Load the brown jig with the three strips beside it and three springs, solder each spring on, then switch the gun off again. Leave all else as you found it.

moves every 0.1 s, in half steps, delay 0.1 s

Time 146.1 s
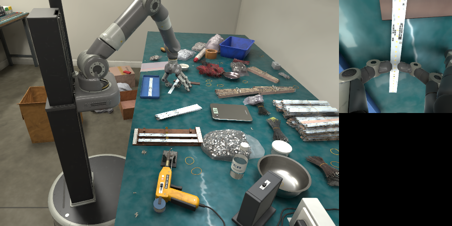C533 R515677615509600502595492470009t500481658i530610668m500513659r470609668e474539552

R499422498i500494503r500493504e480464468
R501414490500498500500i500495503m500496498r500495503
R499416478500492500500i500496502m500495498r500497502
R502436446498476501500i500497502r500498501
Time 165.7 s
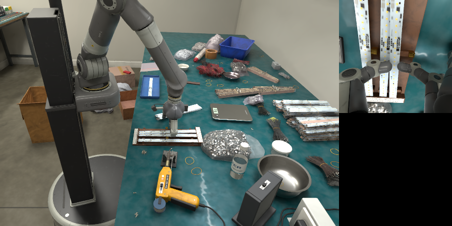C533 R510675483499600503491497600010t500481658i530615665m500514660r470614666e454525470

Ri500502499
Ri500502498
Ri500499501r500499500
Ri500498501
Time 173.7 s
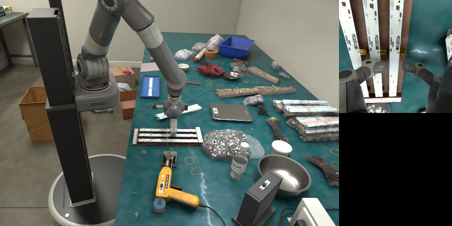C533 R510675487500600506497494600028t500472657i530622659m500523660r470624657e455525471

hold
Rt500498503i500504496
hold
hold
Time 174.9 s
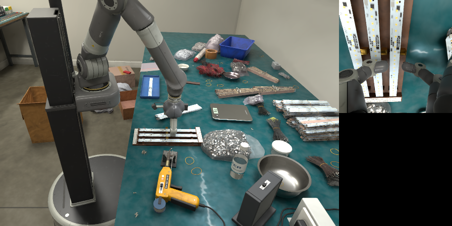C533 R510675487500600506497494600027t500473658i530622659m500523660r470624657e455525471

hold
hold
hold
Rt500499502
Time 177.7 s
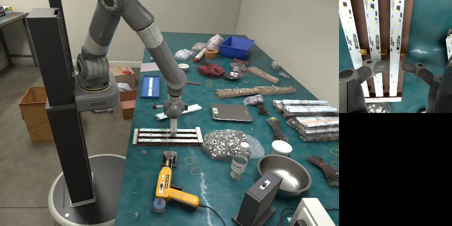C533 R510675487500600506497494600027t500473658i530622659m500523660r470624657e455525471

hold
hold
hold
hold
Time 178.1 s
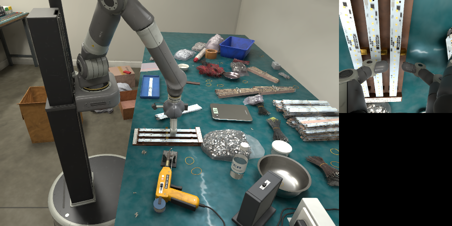C533 R510675487500600506497494600027t500473658i530622659m500523660r470624657e455525471

hold
hold
hold
hold
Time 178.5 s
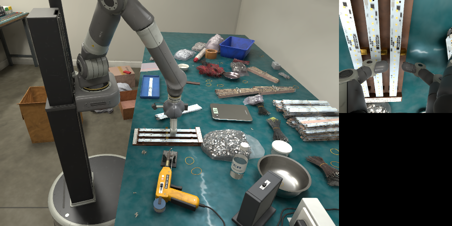C533 R510675487500600506497494600027t500473658i530622659m500523660r470624657e455525471

hold
hold
hold
hold
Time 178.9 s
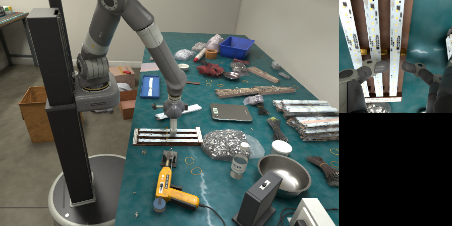C533 R510675487500600506497494600027t500473658i530622659m500523660r470624657e455525471

hold
hold
Rt500499502
hold
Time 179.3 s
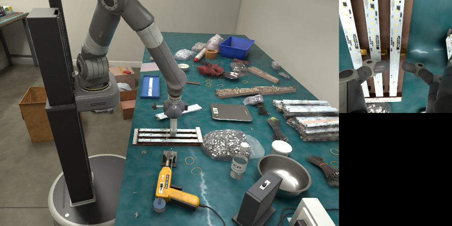C533 R510675487500600506497494600027t500473658i530622659m500523660r470624657e455525471

hold
hold
hold
hold
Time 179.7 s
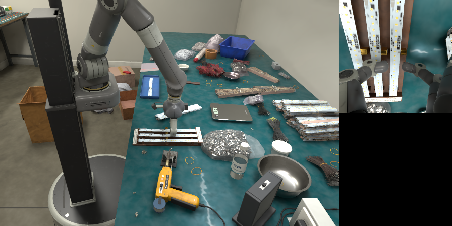C533 R510675487500600506497494600027t500473658i530622659m500523660r470624657e455525471

hold
hold
hold
hold
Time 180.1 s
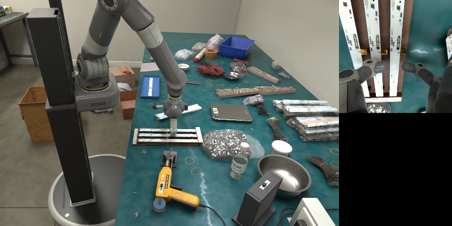C533 R510675487500600506497494600027t500473658i530622659m500523660r470624657e455525471

hold
Rt500498501
hold
hold
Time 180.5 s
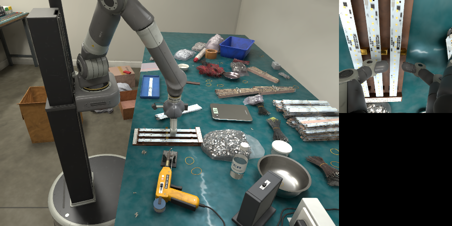C533 R510675487500600506497494600027t500473658i530622659m500523660r470624657e455525471

hold
hold
hold
hold
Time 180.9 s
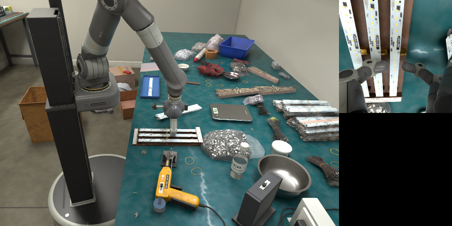C533 R510675487500600506497494600027t500473658i530622659m500523660r470624657e455525471

R498492501t500502501i500503498m500496500
R500476500t500505501m500495500
R500448500t500506500m500495500
R499426503t500505499
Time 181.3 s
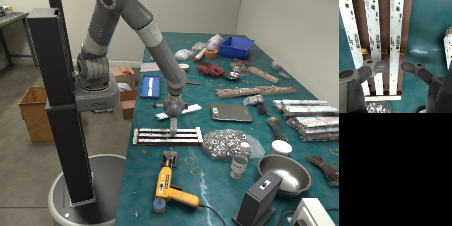C533 R510671487500600506497494600021t500475659i530624658m500520660r470624657e450522472

R499416514501506502500t500500499m500499499
R501422534501514502500t500500499i500496504m500497499r500496504
R501450572500526500500i500501500m500499500r500501500
R499478606501536502500t500501499i500497503m500497499r500497503
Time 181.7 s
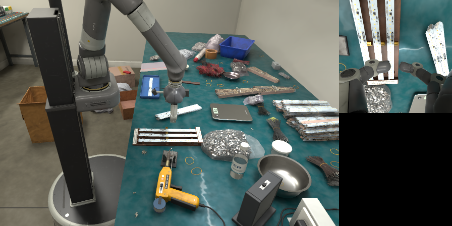C533 R511654492501600506505494600016t500478658i530623658m500517659r470623658e441514484

R498494625501542502500t500502500i500501499m500501501r500501499
R499500626503544501500e515494544
R499500626502542499500e520498539
R498500625502542499500i500503497m500501500r500503497e522500540
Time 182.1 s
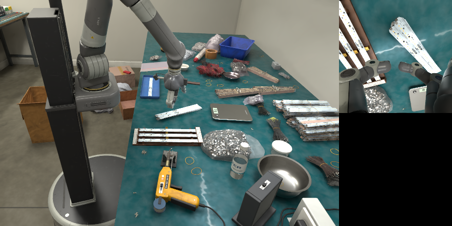C533 R510653519502600506536494593015t500479658i530623659m500517660r470623659e444513495

R499500622502542499500t500501500
R499500617502540499500
R498500616502540499500
R499500617502542499500
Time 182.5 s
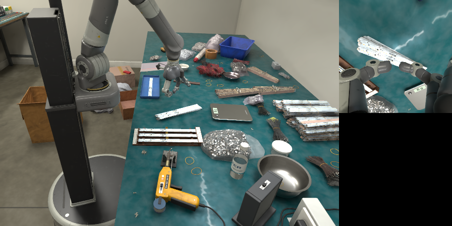C533 R510653546504600504563494577014t500480658i530623659m500518660r470622659e450514505

R500500619502542499500
R500500619502540499500
R499500622502542499500
R498498625503542498500
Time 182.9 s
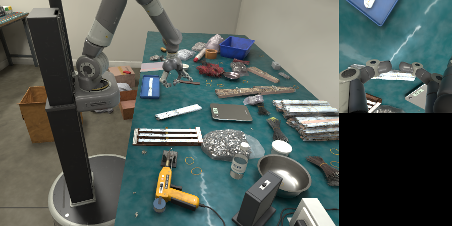C533 R510653572506600503585494553014t500480658i530622659m500518660r470622659e459518518

R499500626502542499500e534526566
R498500625502544499500e534532570
R498500625501544497500e527534577
R498498625501544497500
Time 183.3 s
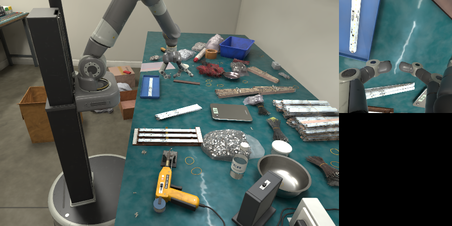C533 R510653600507600501597493522014t500480658i530622659m500518660r470622659e466525534

R499500626501544497500
R501500625501542497500
R499500626502542499500
R498500625502542499500
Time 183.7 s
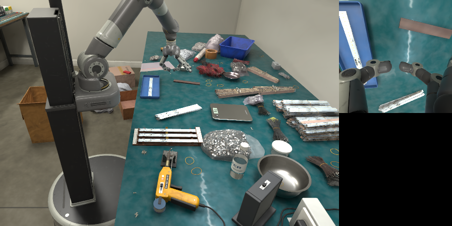C533 R510653627507600498599493488014t500480658i530622659m500518660r470622659e469536554

R499500622501542497500
R499500617501540497500
R499502608501536497500e494578579
R501504593503532496500
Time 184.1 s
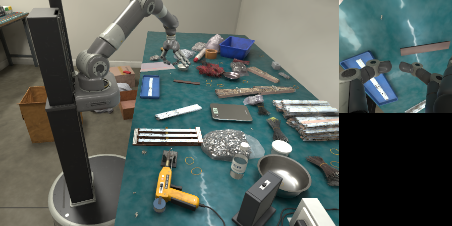C533 R510653654507600495590492457014t500480658i530622659m500518660r470622659e468552574

R502506581503528498500
R500518571502522499500
R500552550502516499500
R502574529502510499500
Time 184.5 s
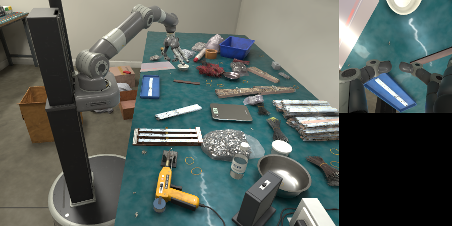C533 R510656671506600494580492440014t500480658i530622659m500518660r470622659e465571587

R503572510
R502554503
R500526500
R502506499
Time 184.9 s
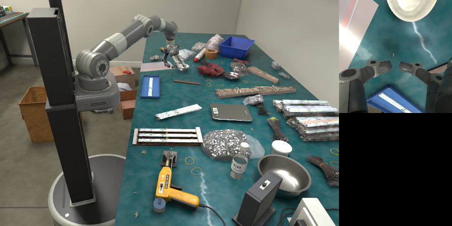C533 R510670673506600494578492438014t500480658i530622659m500518660r470622659e466578590

hold
hold
hold
hold
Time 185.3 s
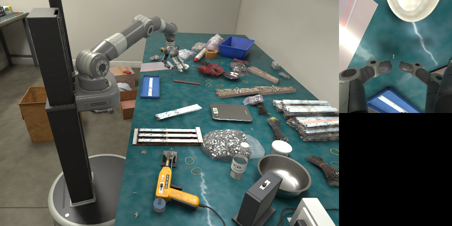C533 R510670673507600495578492438014t500480658i530622659m500518660r470622659e466577589

hold
hold
hold
hold
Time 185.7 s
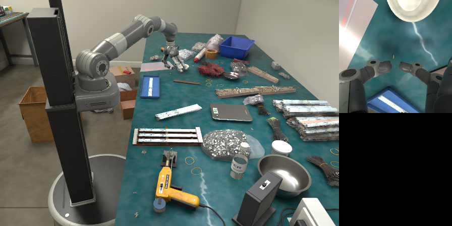C533 R510670673507600495578492438014t500480658i530622659m500518660r470622659e466577589

hold
hold
hold
hold
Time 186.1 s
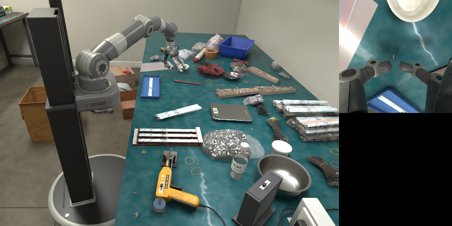C533 R510670673507600495578492438014t500480658i530622659m500518660r470622659e466577589

hold
hold
R499520498i500502498m500499500r500502498
R499538498t500502500i500499500m500497499r500499500
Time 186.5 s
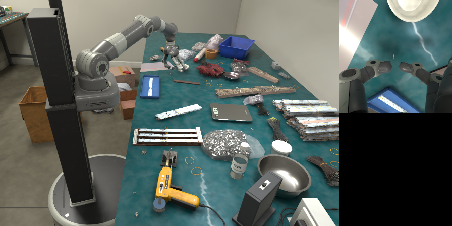C533 R510670673507600495578492438014t500480658i530622659m500518660r470622659e466578589

R499542498t500501500i500502498m500499500r500502498
R500532500500498500500t500502499i500501499m500497499r500501499
R500522500t500501500i500505495m500499500r500505495
R500514500i500502498m500498499r500503498
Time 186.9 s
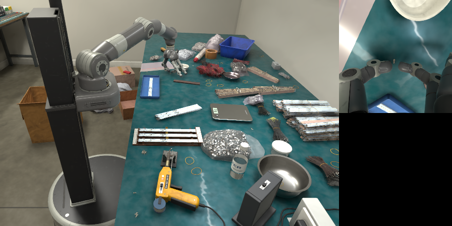C533 R510679673506600495578492439011t500481657i530619662m500515659r470619662e467582590

R499508498i500505495m500500501r500506495
Ri500503497r500505496
R500500500i500506494r500503497
Rt500501500
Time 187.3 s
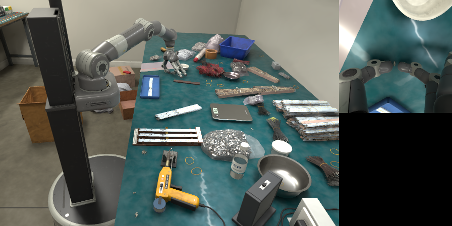C533 R510680673507600495578492439010t500482658i530618663m500515660r470624658e467582590

Ri500507494r500502498
Rt500501501r500504496
Ri500503497
Ri500503497
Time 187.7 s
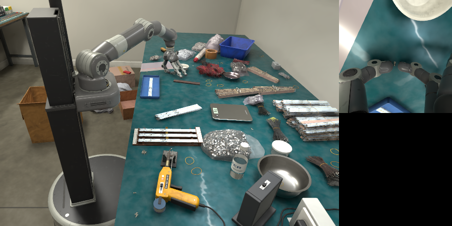C533 R510680673507600495578492439009t500483658i530622659m500515660r470622659e467582590

Ri500503497
Ri500503497
Ri500505496
hold
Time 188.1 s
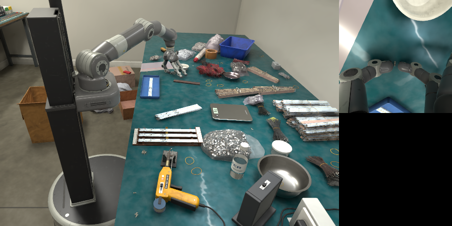C533 R510680673507600495578492439009t500483658i530620661m500515660r470622659e467582590

hold
hold
Rt500505500i500502498m500495500r500503498
hold
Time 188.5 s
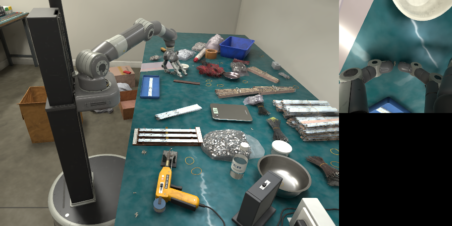C533 R510680673506600495578492439009t500483658i530623658m500515660r470622659e467582590

Rt500505500m500495500
Rt500504500m500495500
Rt500504500
Rt500500499i500502498m500497498r500499501
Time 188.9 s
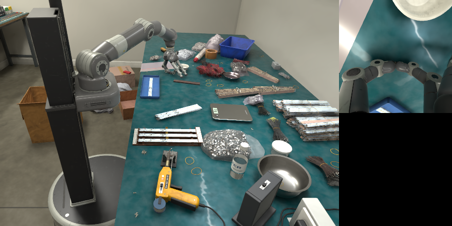C533 R510680673507600495578492439000t500488658i530622659m500509661r470624657e467582590

Rt500501499i500499501m500496498r500494505
Ri500497502r500493506
Rt500502499i500497502m500496498r500492506
Ri500497502r500492506
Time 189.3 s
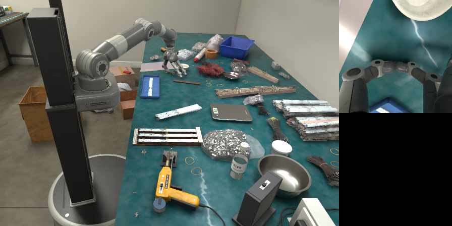C533 R510680673507600495578492439000t500488658i530619662m500508660r470619662e467582590

Ri500494504
Ri500493505r500496503
Rr500497502
hold
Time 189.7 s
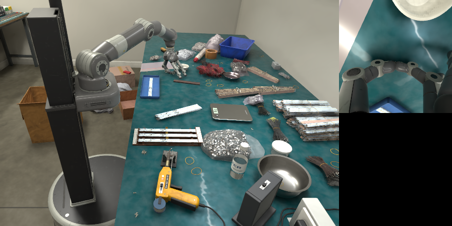C533 R510680673507600495578492439000t500488658i530613666m500509660r470612667e467582590

hold
Ri500499501
hold
hold
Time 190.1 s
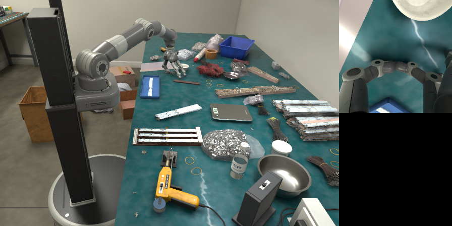C533 R510680673507600495578492439000t500488658i530611668m500508660r470611667e467582590

hold
hold
R500474500
R500448500
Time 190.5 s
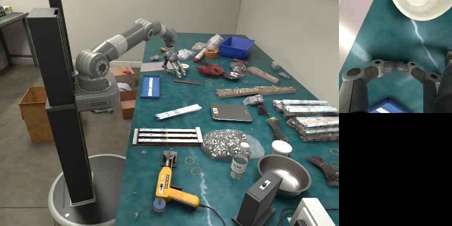C533 R510680673506600495578492439000t500488658i530611668m500508660r470611668e467581590

R500426500
R500418496
R500412484e500446479
R500418468500498500500e504430466
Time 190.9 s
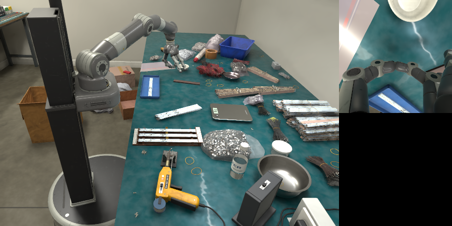C533 R510663672507600495578492439000t500488658i530611668m500508660r470611668e466571587

R500444443500494500500e507414450
R498472423498490501500e509412438
R499488407498490501500e509416431
R499494395498488501500e507418423
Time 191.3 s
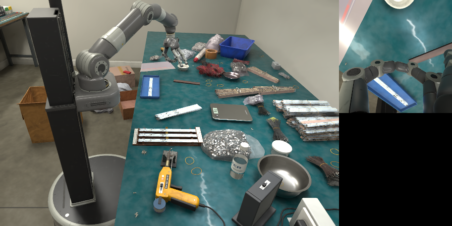C533 R510653659507600496582491443000t500488658i530611668m500508660r470611668e467551574

R499498384498488501500
R498498377498488501500
R497500376498486501500
R497500376498486501500
